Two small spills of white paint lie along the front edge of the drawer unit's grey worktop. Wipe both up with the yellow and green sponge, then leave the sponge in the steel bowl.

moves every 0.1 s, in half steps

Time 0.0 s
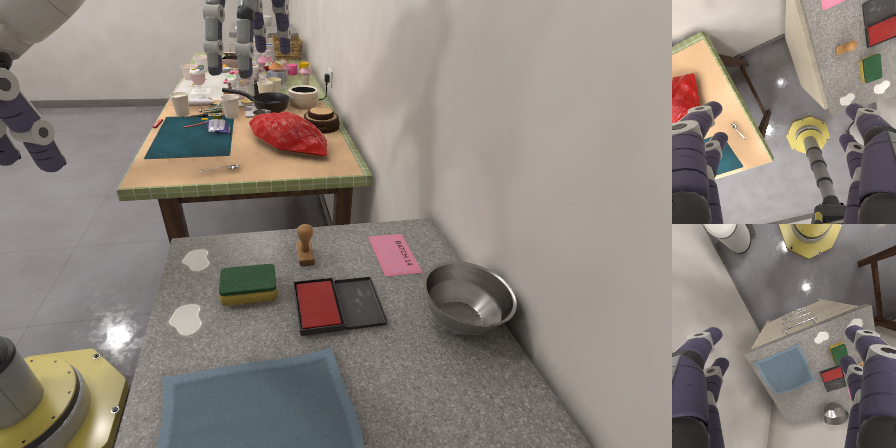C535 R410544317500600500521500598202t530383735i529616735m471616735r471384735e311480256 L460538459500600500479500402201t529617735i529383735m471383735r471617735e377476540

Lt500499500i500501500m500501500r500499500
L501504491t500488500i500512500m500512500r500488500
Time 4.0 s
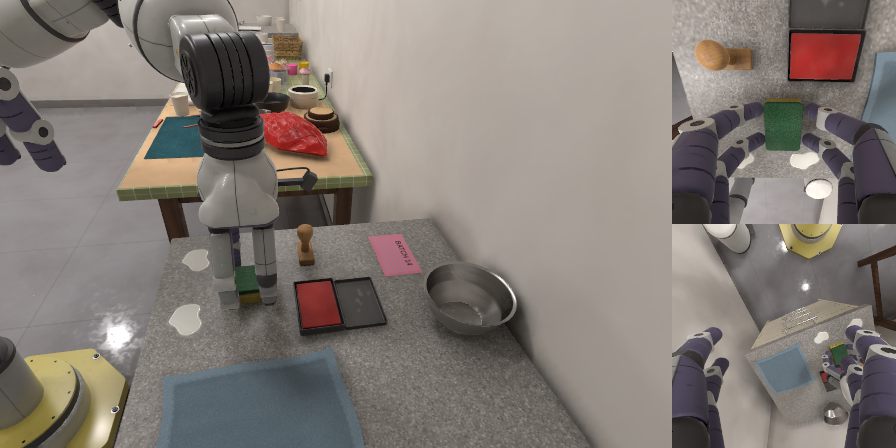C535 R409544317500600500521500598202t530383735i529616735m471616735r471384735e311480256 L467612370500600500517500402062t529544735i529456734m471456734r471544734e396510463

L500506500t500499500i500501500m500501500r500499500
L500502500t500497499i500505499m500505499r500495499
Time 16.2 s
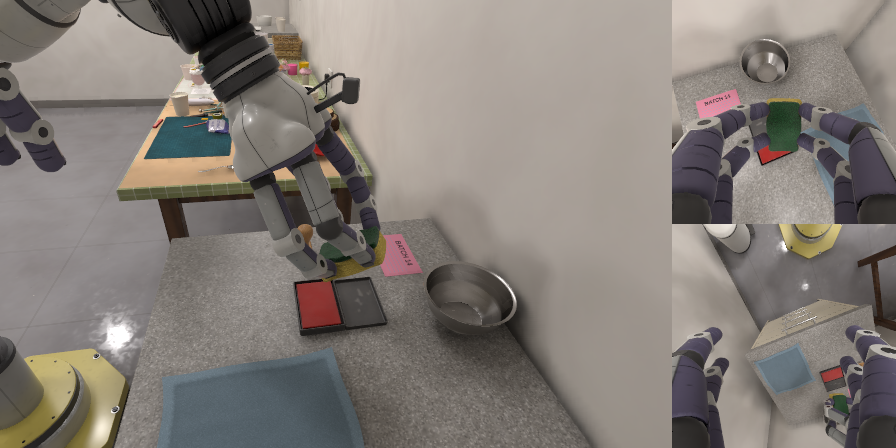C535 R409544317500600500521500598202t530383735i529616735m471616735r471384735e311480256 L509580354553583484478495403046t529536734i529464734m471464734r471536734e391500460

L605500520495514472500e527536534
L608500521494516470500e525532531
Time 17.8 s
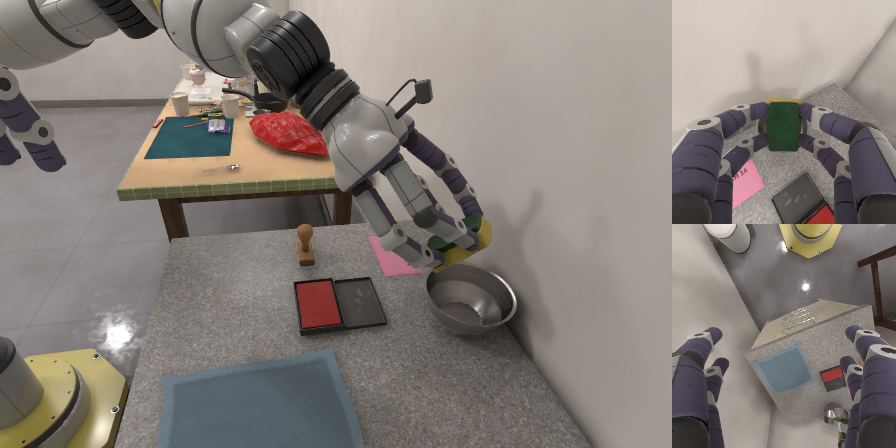C535 R409544317500600500521500598202t530383735i529616735m471616735r471384735e311480256 L545580360571563470461500408046t529536734i529464734m471464734r471536734e399516466

L517540493
L521544494
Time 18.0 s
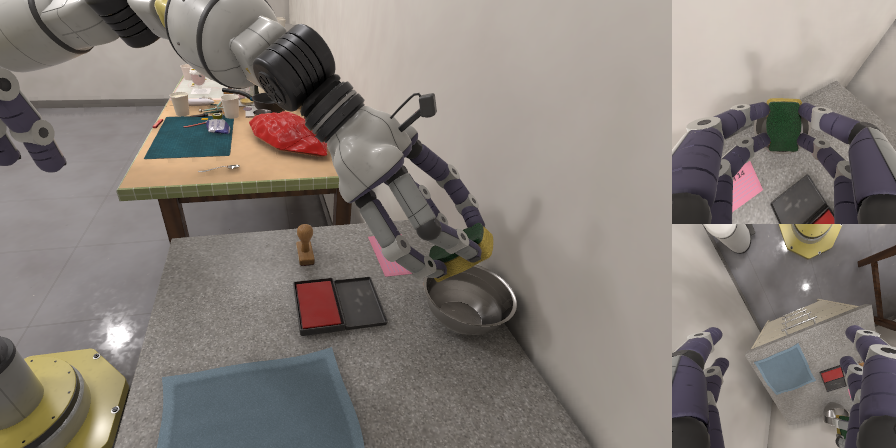C535 R410544317500600500521500598202t530383735i529616735m471616735r471384735e311480256 L547584359571564470461499408046t529536734i529464734m471464734r471536734e400520464

L520544492
L520540492
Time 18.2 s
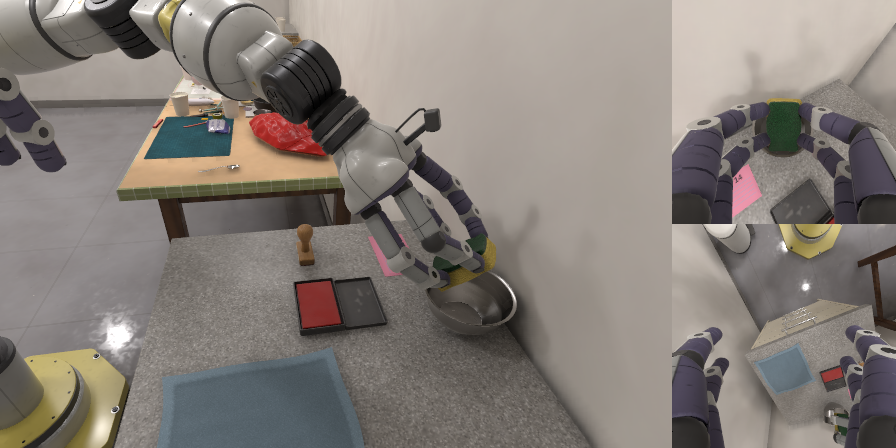C535 R410544317500600500521500598202t530383735i529616735m471616735r471384735e311480256 L549589359571564470461499408046t529536734i529464734m471464734r471536734e400525461

L516534491
L512524497
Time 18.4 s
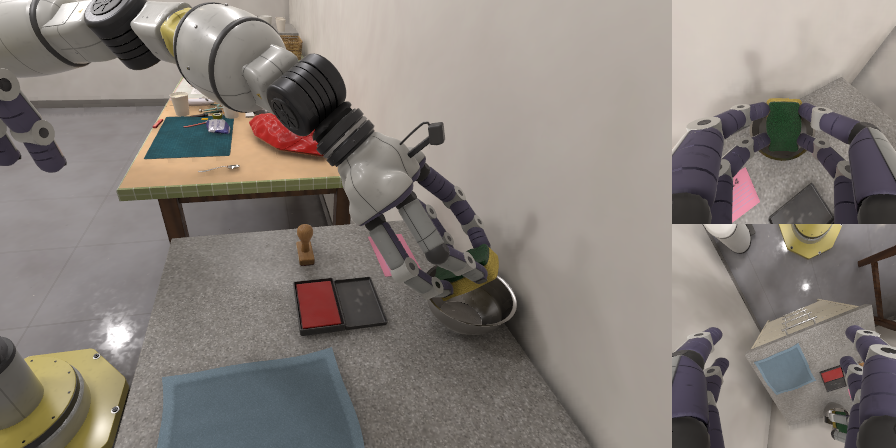C535 R410544317500600500521500598202t530383735i529616735m471616735r471384735e311480256 L550592358571564470461499408046t529536734i529464734m471464734r471536734e400529458

L507512497t500501500i500501500m500501500r500499500
L504508498t500507500i500494500m500494500r500506500
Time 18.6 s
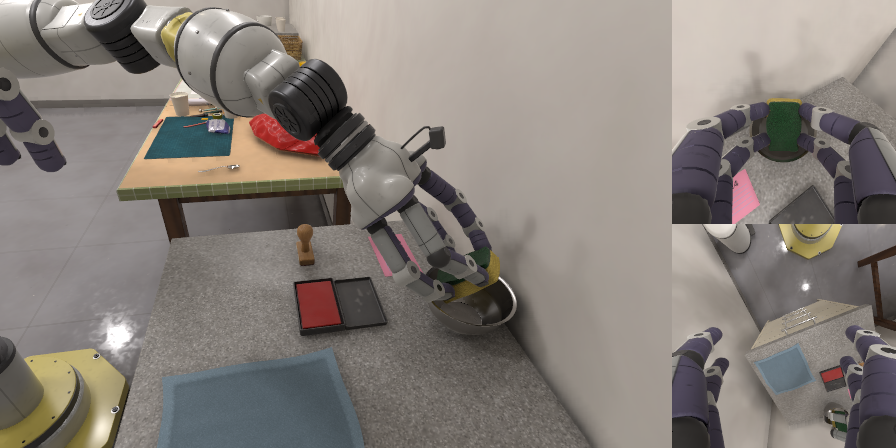C535 R409544317500600500521500598202t530383735i529616735m471616735r471384735e311480256 L551593358571563470461499408048t529537734i529463734m471463734r471537734e400531457

L501504497502500499500t500510501i500490501m500490501r500510501
L502502499t500509500i500491500m500491500r500509500
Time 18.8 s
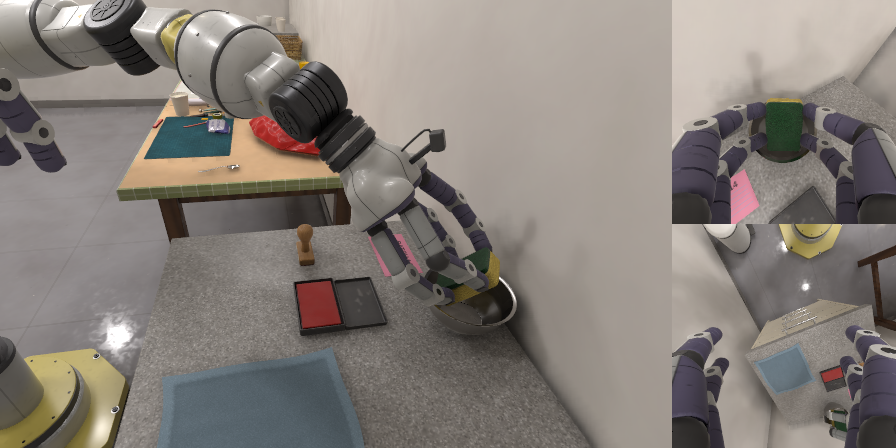C535 R410544317500600500521500598202t530383735i529616735m471616735r471384735e311480256 L551594358571564470461500408062t529544734i529457734m471457734r471543734e400532457

Li500493500m500493500r500507500
Lt500502500i500497500m500497500r500503500
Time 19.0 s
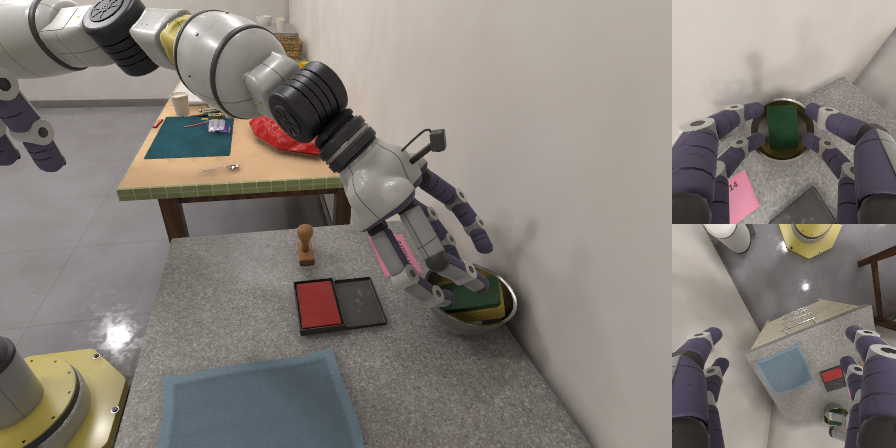C535 R409544317500600500521500598202t530383735i529616735m471616735r471384735e311480256 L551594358571564470461500408069t529547734i529453734m471452734r471547734e399532456

Li500499500m500499500
L494490502t500499500i500501500m500501500r500499500
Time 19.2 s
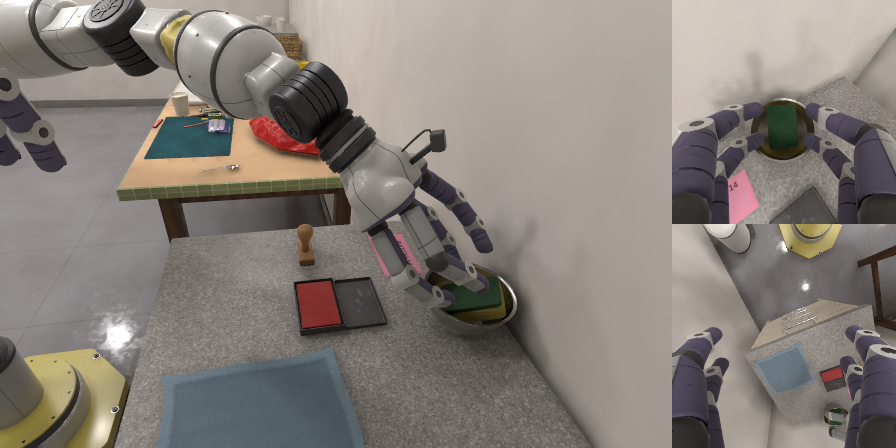C535 R410544317500600500521500598202t530383735i529616735m471616735r471384735e311480256 L551594358571564470461500408069t529547734i529452734m471452734r471548734e399532456

L487472505
L479450511
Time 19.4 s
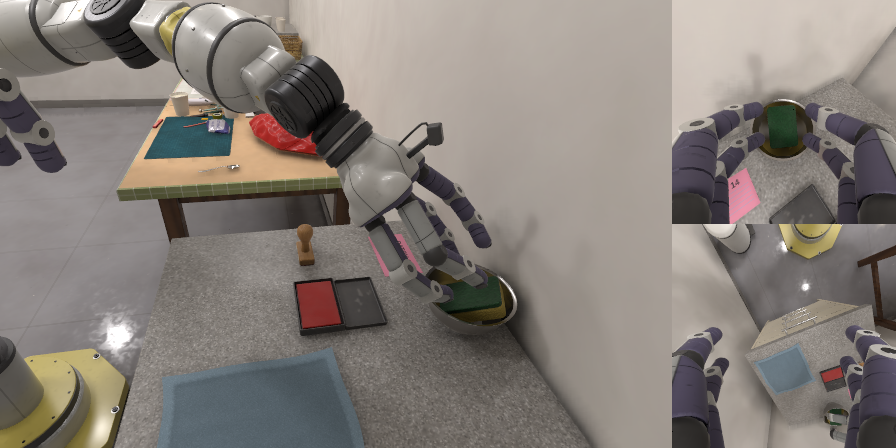C535 R410544317500600500521500598202t530383735i529616735m471616735r471384735e311480256 L550590358572563471462501408068t529547734i529453734m471453734r471547734e400529458

L469436515t500502500i500499500m500499500r500502500
L459430521t500514500i500486500m500487500r500514500
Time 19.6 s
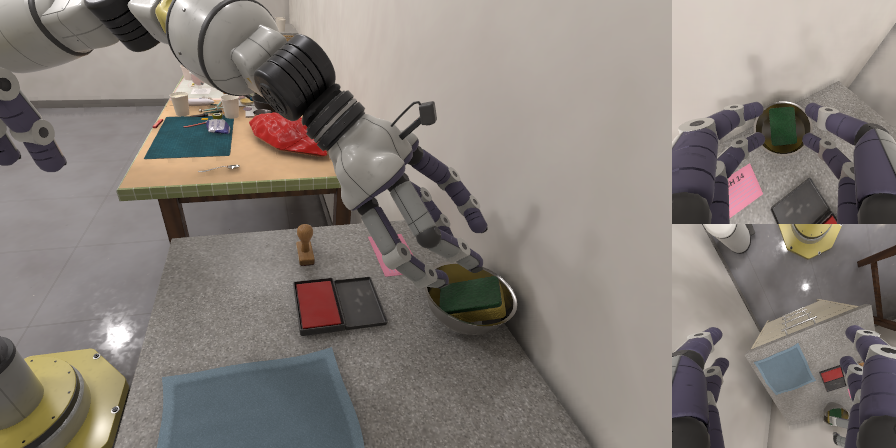C535 R410544317500600500521500598202t530383735i529616735m471616735r471384735e311480256 L546583360572562471462501408070t529548734i529452734m471452734r471548734e400521463

L449434527t500521500i500479500m500479500r500521500
L434438535i500482500m500482500e493420585
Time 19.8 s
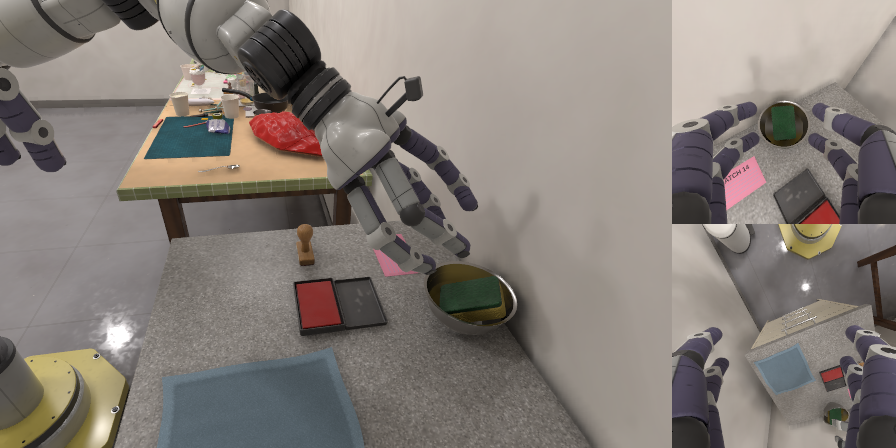C535 R410544317500600500521500598202t530383735i529616735m471616735r471384735e311480256 L541577363573562471462501408099t529563734i529438735m471438735r471562735e399512470

L422440542
L419446546
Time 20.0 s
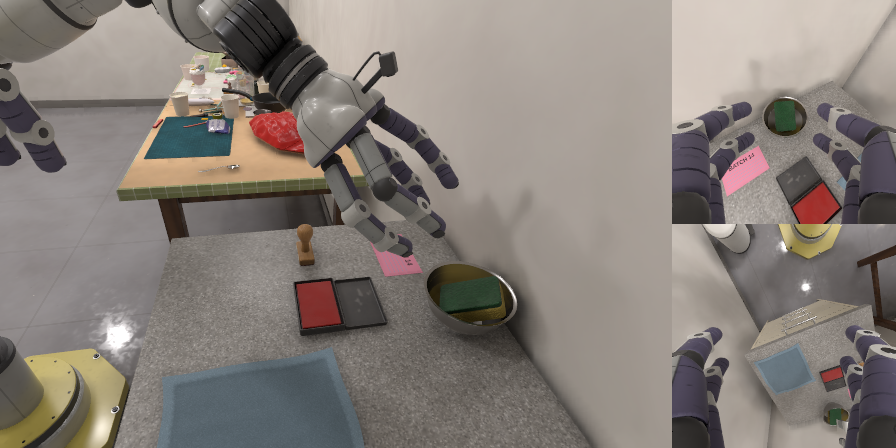C535 R410544317500600500521500598202t530383735i529616735m471616735r471384735e310480256 L532571367573562470462501408109t529568734i529433734m471433734r471567734e398503480

L423452544
L437464536
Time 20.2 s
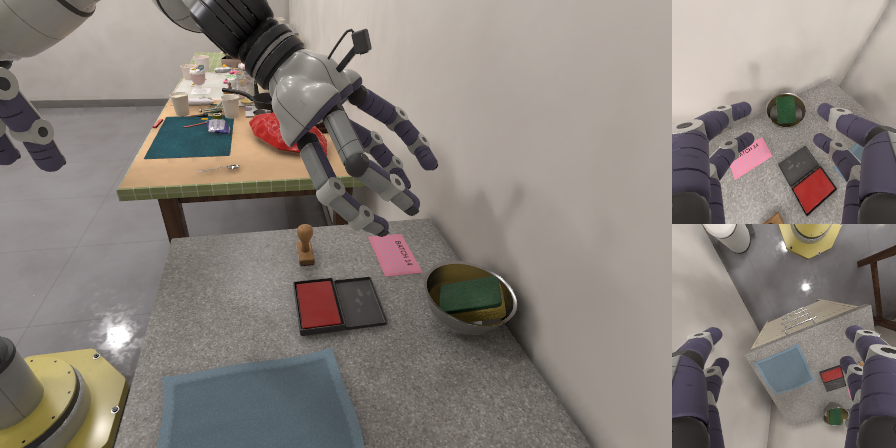C535 R409544317500600500521500598202t530383735i529616735m471616735r471384735e311480256 L525566372573562470462501408109t529568734i529433734m471433734r471568734e395495488

L458478524
L477490512
